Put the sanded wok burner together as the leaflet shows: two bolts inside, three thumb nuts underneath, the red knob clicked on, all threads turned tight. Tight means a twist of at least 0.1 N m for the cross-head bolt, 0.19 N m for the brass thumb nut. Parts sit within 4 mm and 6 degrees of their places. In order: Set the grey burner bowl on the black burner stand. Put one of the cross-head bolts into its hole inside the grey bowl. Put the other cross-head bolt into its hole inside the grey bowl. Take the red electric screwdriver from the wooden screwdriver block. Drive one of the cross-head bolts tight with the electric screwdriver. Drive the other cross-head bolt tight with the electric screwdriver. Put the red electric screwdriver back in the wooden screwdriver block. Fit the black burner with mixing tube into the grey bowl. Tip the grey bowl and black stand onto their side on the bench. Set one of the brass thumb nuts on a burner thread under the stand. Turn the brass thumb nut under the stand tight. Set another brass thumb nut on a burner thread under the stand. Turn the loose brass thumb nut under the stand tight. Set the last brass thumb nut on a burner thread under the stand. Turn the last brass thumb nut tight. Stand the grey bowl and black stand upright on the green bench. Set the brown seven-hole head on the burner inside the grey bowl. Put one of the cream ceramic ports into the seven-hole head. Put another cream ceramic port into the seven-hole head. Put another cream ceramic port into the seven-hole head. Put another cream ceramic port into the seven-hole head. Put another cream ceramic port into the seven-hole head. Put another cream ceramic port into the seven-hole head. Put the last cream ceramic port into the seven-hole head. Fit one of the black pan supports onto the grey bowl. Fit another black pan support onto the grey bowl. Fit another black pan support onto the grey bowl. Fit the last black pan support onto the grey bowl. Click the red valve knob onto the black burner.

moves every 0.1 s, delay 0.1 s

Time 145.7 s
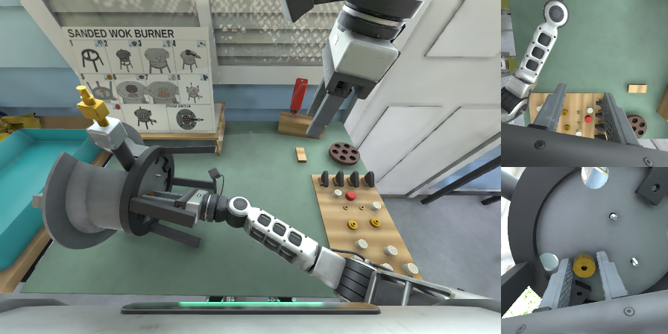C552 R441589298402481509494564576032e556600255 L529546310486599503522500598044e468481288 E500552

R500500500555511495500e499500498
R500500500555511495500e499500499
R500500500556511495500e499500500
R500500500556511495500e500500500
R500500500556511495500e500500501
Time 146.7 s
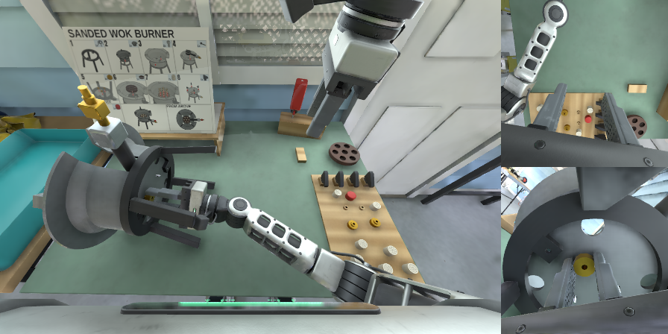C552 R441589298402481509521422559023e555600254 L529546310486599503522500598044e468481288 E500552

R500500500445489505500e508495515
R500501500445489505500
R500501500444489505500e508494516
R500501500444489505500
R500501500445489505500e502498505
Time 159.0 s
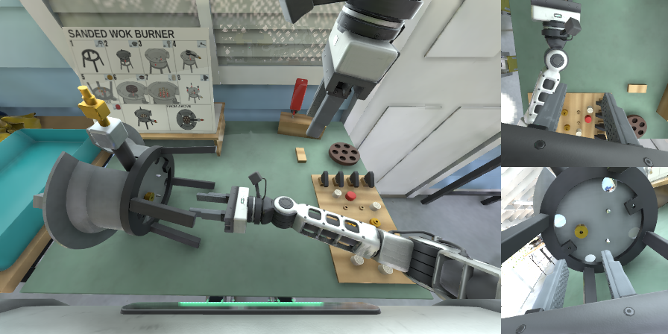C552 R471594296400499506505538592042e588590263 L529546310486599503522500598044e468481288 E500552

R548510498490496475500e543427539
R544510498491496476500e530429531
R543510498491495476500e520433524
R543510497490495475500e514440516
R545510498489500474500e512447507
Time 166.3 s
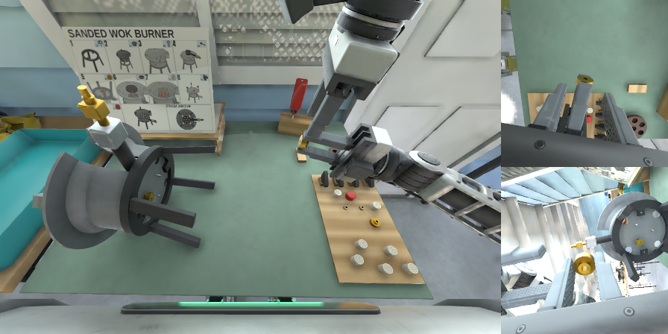C552 R527556311403486522487599503025e624562242 L529547310486599503522500598044e468481288 E500552

L497521501
L497519500
L498516500
L499510500
hold
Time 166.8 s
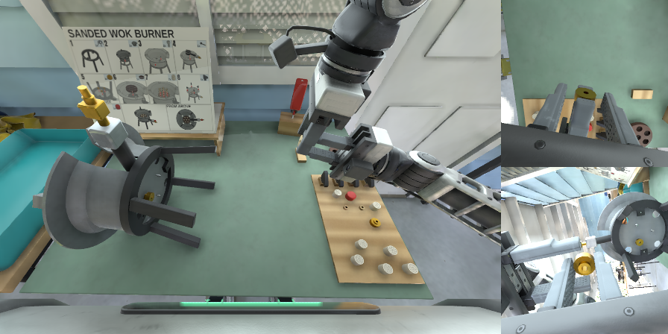C552 R527556311403486522487599503025e624562241 L527557310486599503522500598044e467484291 E500552

hold
L500499500500500500460
L500499500500500500460
L500500500500500500470
hold
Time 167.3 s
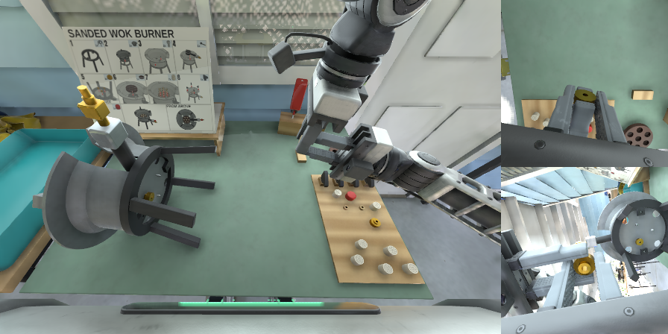C552 R526556310403486522487599503025e624562241 L527558310486599503522500598025e467485292 E500552

R500500501500500500515
hold
hold
hold
R502501499
R516502496e502498486
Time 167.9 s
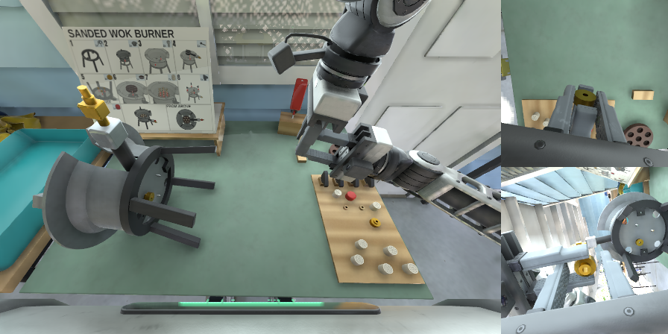C552 R527556311403486522487599503040e624562242 L527558310486599503522500598025e467485292 E500552

R530504493e502498475 L500500500500503500500
R529504493e500500476 L500499500497521501500
R519503495e498504483 L500499500494541501500
R509502498e498504492 L500500501493551501500e495511509
L500500500493553502500
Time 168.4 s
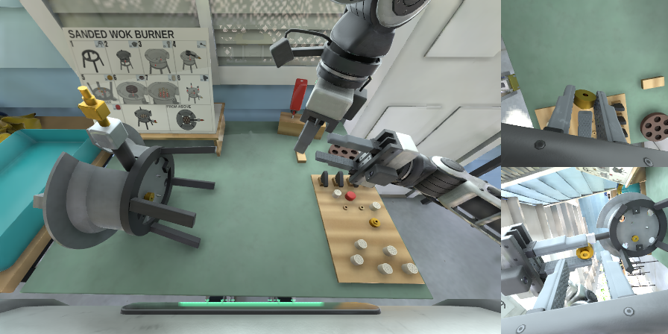C552 R537558308403486522487599503040e624562232 L527558310486599503550505586025e466487294 E500552

L500500500493553502500
L500500500493552502500e496511508
L500500500493552502500
L500500500492553502500e497510506
L500500500492553502500
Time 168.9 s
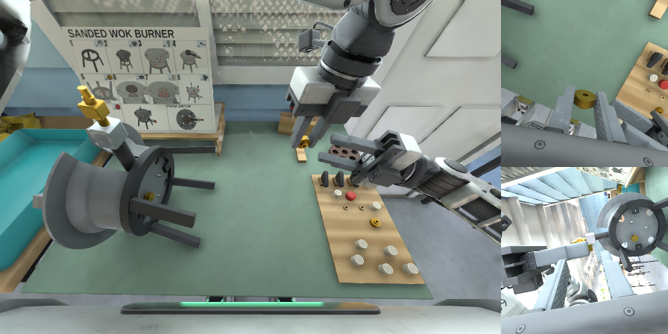C552 R538558308403486522487599503040e624563232 L527558310486599504599514506025e464493298 E500552

L500500500493552502500
L500500500493553501500e498510506
L500500500493553501500
L500500500493553502500
L500500500493553502500e500510504
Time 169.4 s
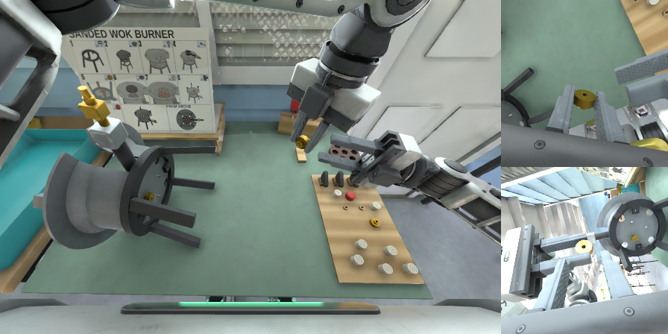C552 R538558308403486522487599503040e624563232 L527558310487599504560511421025e463499301 E500552

L500500500493552502500
L500500500493549502500
L500500500495531501500
L500500500498512500500
L500500500
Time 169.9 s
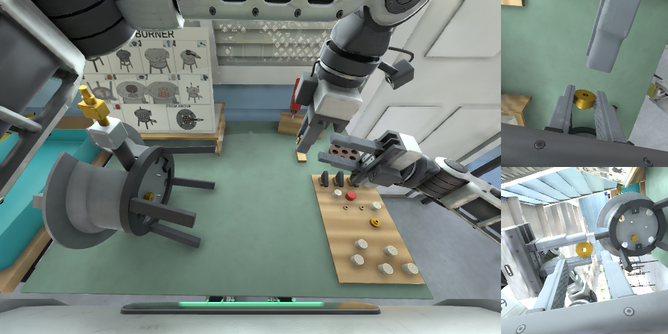C552 R538558308403486522487599503040e624563232 L527558310487599503480500402025e463504303 E500552

hold
R499500500
R491499501e496508503
R482497503e491516507
R479496504500501500500e489519509
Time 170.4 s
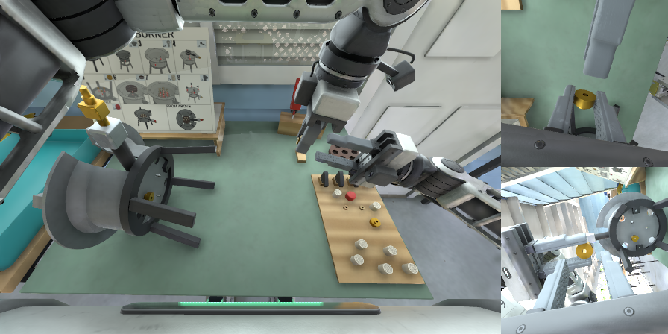C552 R536558308403486522487599503040e623564232 L527558310487599503478500402025e462504303 E500552

R480497504e489517509 Le501496498
R482498504e489516509
R485498504e489514509
R491499502
hold
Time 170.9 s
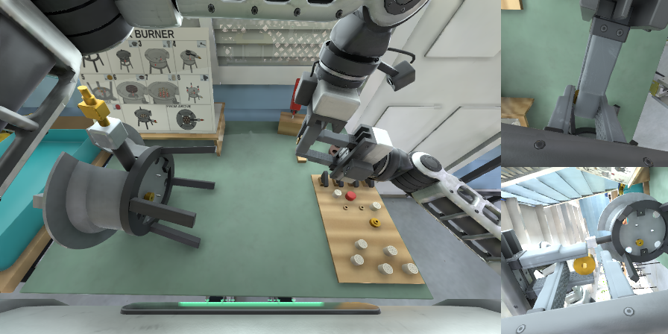C552 R526556310404486523486599503040e617573237 L527558310487599503478500402025e463503303 E500552

R500500500
R500500500500500500460
hold
hold
hold
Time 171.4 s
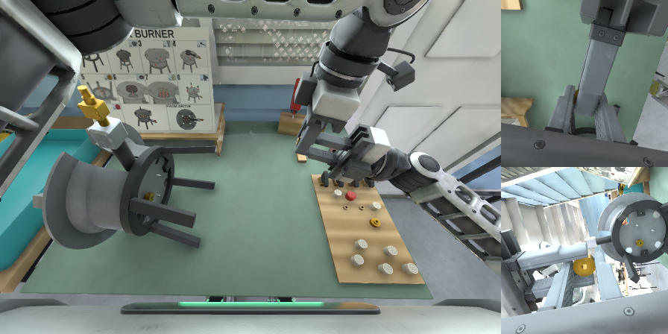C552 R526556310404486523487599503025e617574238 L527558310487599503478500402025e462503303 E500552

L500500500500500500519
hold
hold
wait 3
R499511501 L502487499
R495522501501500500500 L503474499
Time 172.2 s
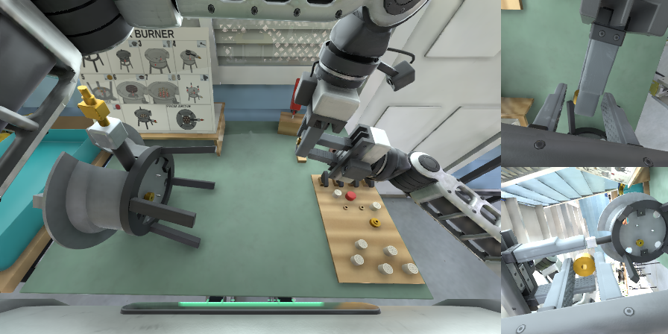C552 R526556310404486523487599503025e617573238 L527558310487599503478500402044e462503303 E500552

R483522500504500500500 L504470499
R471516499508500499500 L504474499
R462515499514501498500 L502484499
R458516499517501497500
R459516499518501497500 L500500500
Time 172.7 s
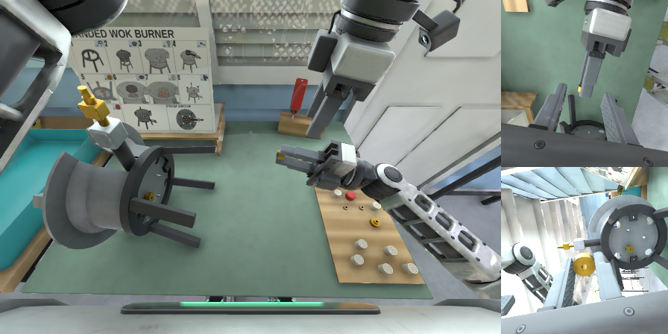C552 R515566310404484521487598515025e608583239 L529546310487599503478500402044e465498301 E500552

R463516500519501497500
R466517500519501498500e470518508
R467517500519501498500
R468517500519501497500
R468517500519501497500
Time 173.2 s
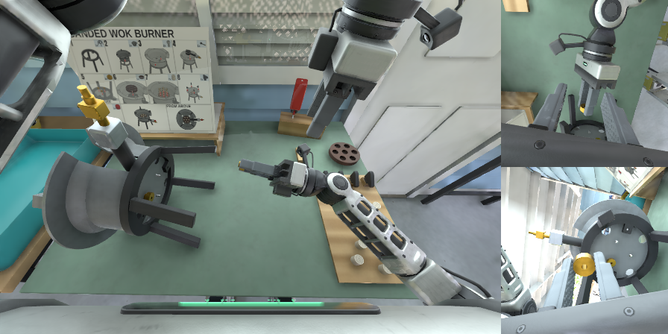C552 R494575310403482517492587548025e591594244 L529546310487599503478500402044e465498300 E500552

R467518501519500497500
R466519502519501498500
R465521501519501498500
R463523501518501497500
R463523502516501497500
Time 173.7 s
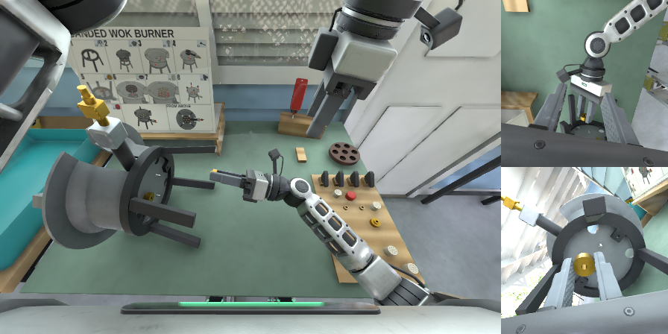C552 R476585311403480512496565576025e573600246 L529546310487599503478500402044e465498300 E500552

R464522502513501498500
R467512503508500499500
R470502503503500499500
R471496503e483497511
R474495502e484496510
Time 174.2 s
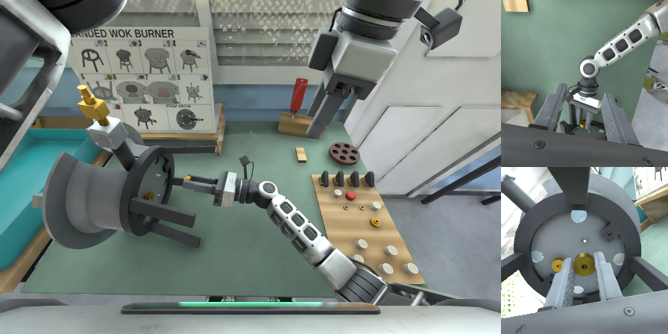C552 R458593312402481508498549587025e556601251 L529546310487599503478500402044e465498300 E500552

R484496501e490497506
hold
R500500500
hold
hold
R498499501
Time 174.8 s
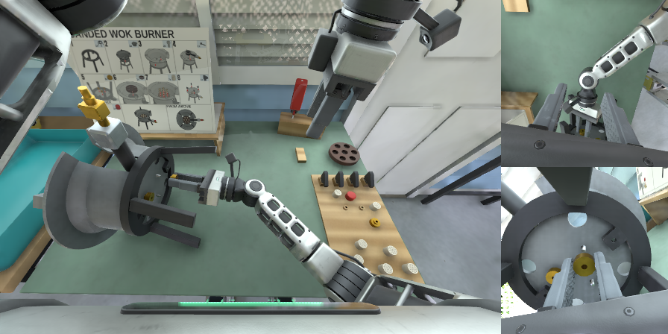C552 R450591312402481509498549587025e552600253 L529546310487599503478500402044e465498301 E500552

R496499501e500499505
R494499501e500499506
R495499501
R495498500
R495498500
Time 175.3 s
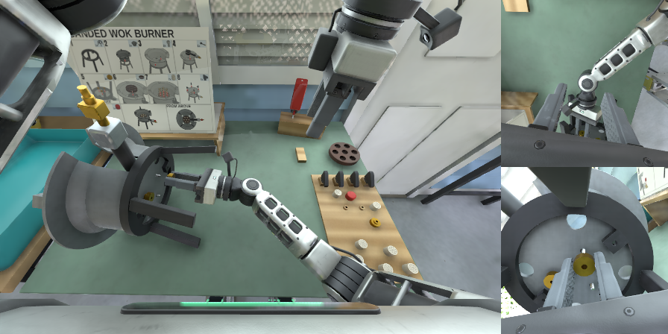C552 R448591313402481509498549587025e551599255 L529546310487599503478500402044e465498301 E500552

R494498500
R494498501e499498505
R494499501e499498506
R495499501
R495499500
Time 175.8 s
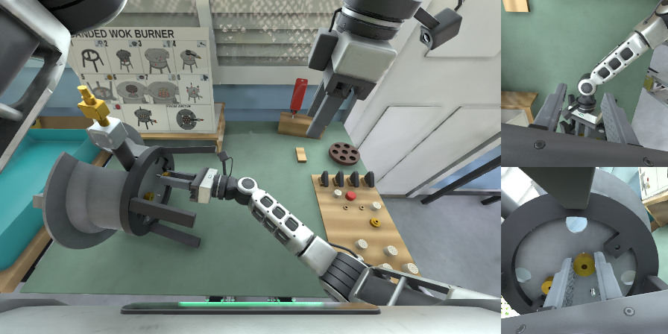C552 R445590313402481509498549587025e550599257 L529546310487599503478500402044e465498300 E500552

R495498500e499498505
R495499500e499498505
R495499501e498499503
hold
R500500500
